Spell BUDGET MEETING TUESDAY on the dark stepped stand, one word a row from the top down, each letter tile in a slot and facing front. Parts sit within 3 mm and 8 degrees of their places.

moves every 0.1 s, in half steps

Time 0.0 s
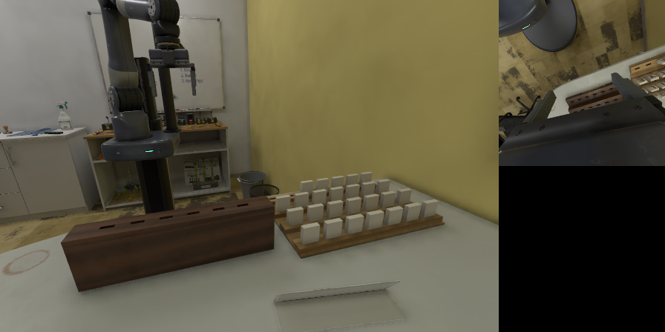C518 R438505437500600500599500517110e377418489

R498500500
B501502500
B502508500
B504517500
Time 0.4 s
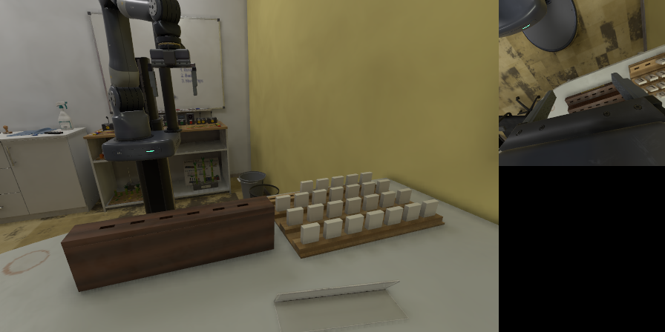C518 R440505437500600500599500517110e379418489

B506526500
B508533500
B509540501
B511547501
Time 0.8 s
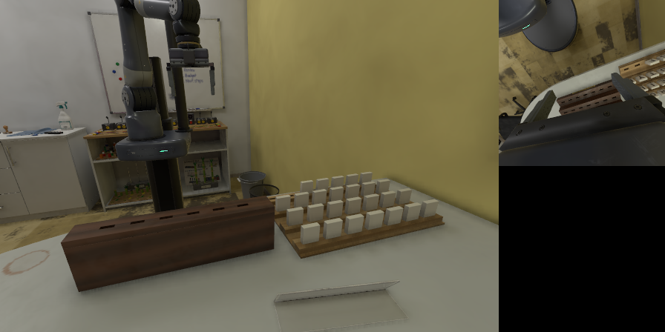C518 R456506436500600500599500517110e393418488

B513552500
B514557500
B515562500
B515564501
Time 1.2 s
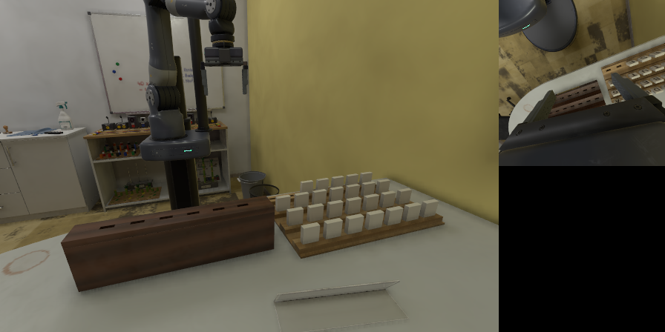C518 R483505434500600500599500517110e418418486

B516566501
B516567501
B516568500
B516567500
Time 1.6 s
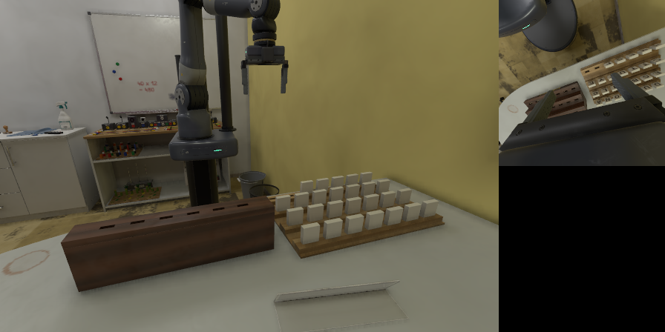C518 R513506433500600500599500517110e449418485

B516565500
R498498500 B515562501
B513558501
B512553500
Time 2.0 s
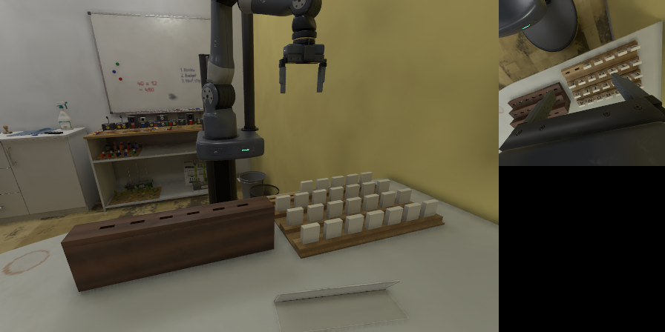C518 R541505431500600500598500517110e477418483

B512548500
B510541500
B508533501
B506527500
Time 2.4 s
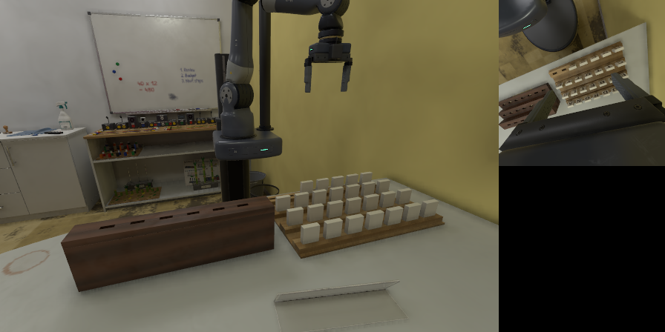C518 R558505430500600500598500517110e496418482

B504518500
B502510500
hold
hold
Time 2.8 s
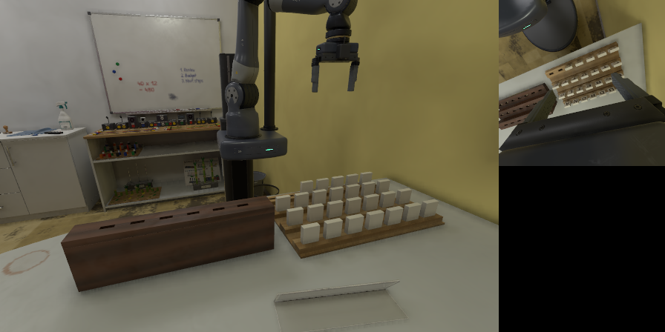C518 R562505430500600500598500517110e501418482

hold
hold
R500502502498496500500
R502502502498490500500
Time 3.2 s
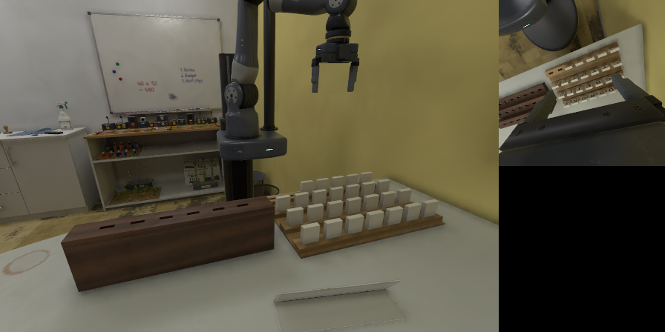C518 R562506431500600499598500520110e501418482

R504504502496482500500
R504506502496478500500
R504506504494472500500
R506506504492468501500
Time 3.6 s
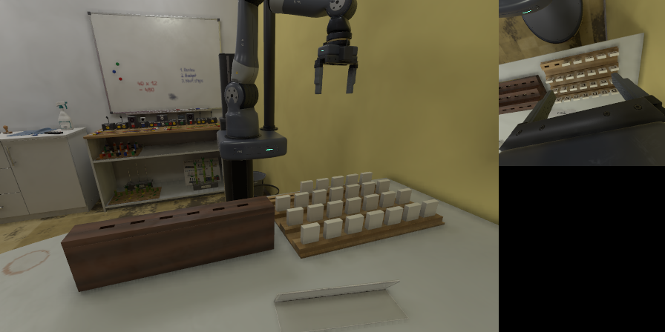C518 R564507431500600495593502537110e502418482

R508506503492464501500
R506506502494464502500
R504506502494466502500
R504506502492466501500
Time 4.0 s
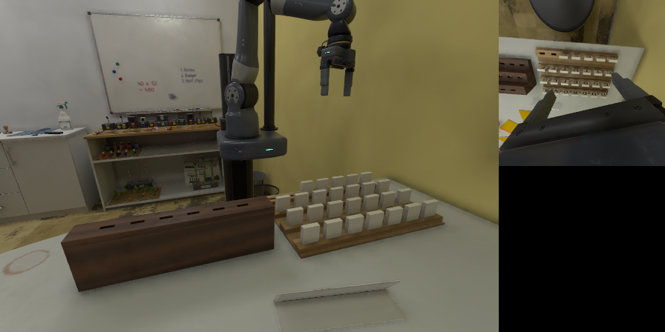C518 R566509432500599490579506561110e502418483

R502502502492466501500
R502502502492466501500
R502502500494470500500
R502502500496474500500
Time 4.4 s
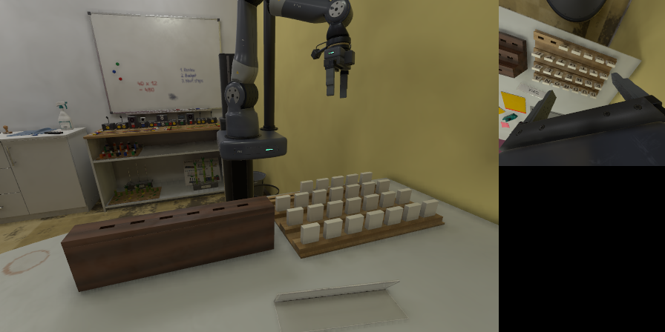C518 R567509432503599485562510578110e501418484

R502502500496480500500
R500502500496486500500
R500500500498492500500
R500500500500496500500
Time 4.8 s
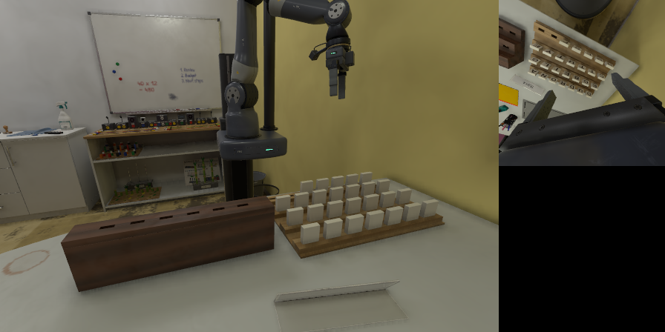C518 R567510432504598483554512583110e500417484

hold
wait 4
R496498500
hold
hold
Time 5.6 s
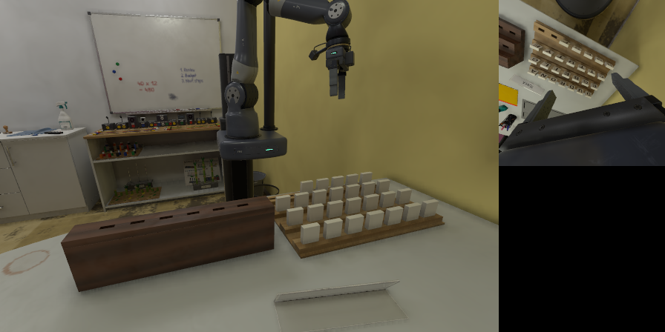C518 R567510432504599483554512583110e500417484

hold
R501516490500494500460
R507534478502488500460
R514556463504484502460
R519568453502480504460
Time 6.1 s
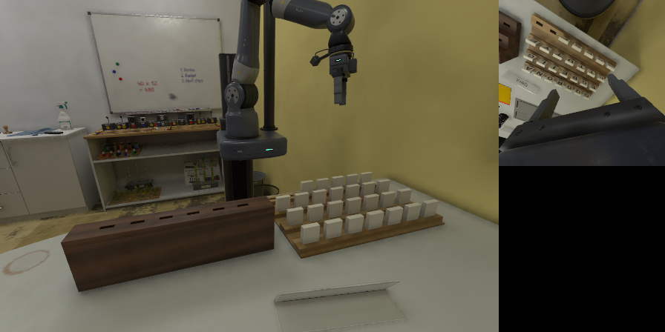C518 R569517427505599485548511587091e506419480

R519576447504472504460
R519576447506466504460
R519576449504466504460
R521576449504466504460
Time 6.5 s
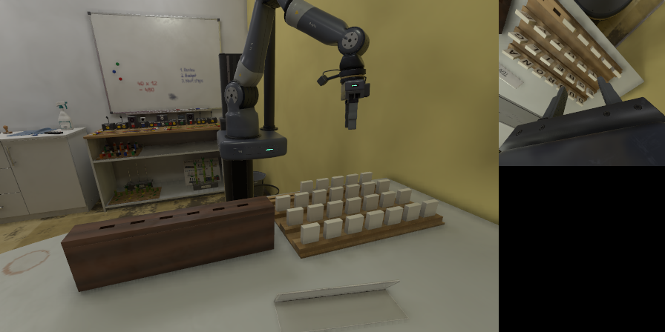C518 R574534415504599490526509596055e519426466

R521576449506464504466
R519578447506464504500
R519578447504466504500
R519576449504466504500
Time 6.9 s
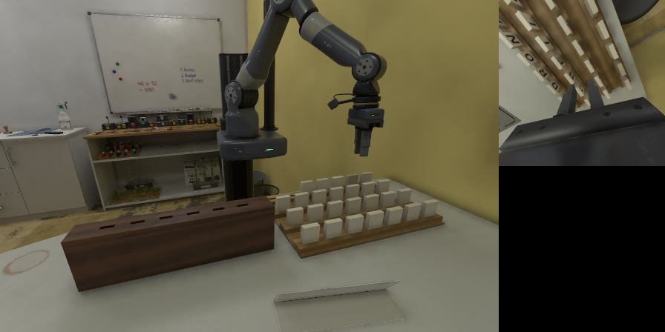C518 R578552403502600496499504600021e531438451

R517574451504468504500
R515574453504474502500
R512564463502480502500
R508550475502486500500
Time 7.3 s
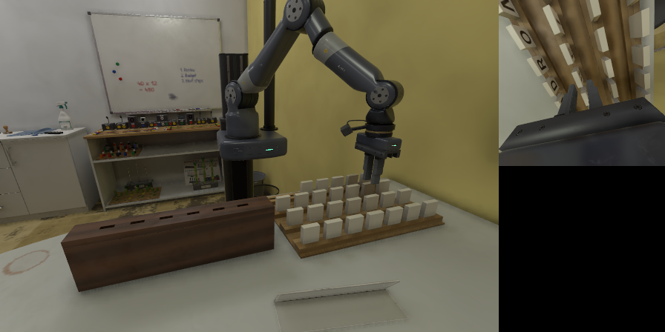C518 R582568393500600500478500598021e539452439

R503532488500492500500
R500518496500496500500
R500506500
hold
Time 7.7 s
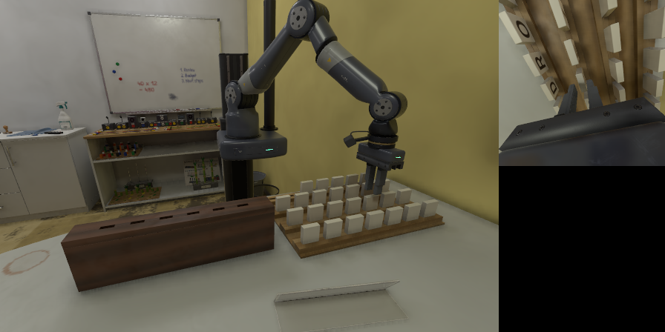C518 R583573391500600500474500597021e540457436

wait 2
R498498502
hold
R498498504
hold
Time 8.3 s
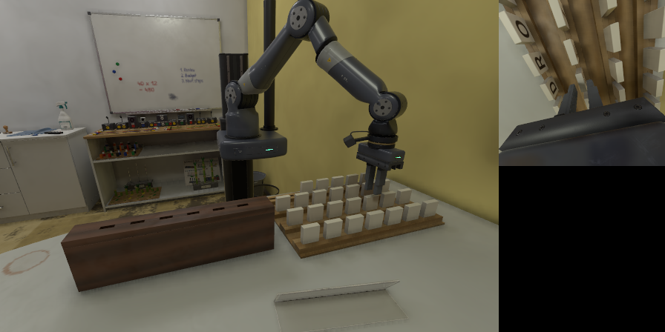C518 R583573392500600500474500597021e540456437

hold
hold
R496518500
R496538500
R496542500
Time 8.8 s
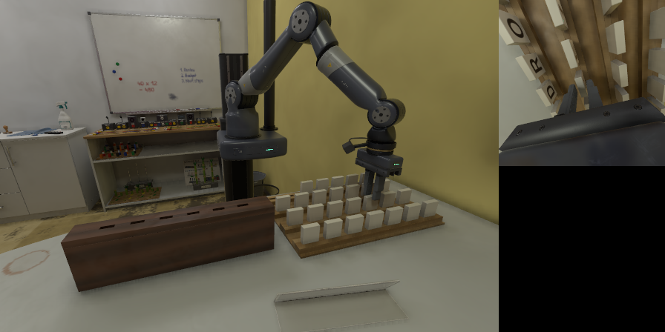C518 R583579392500600500474500597021e542459435

R498534502
R498520502
hold
hold
hold
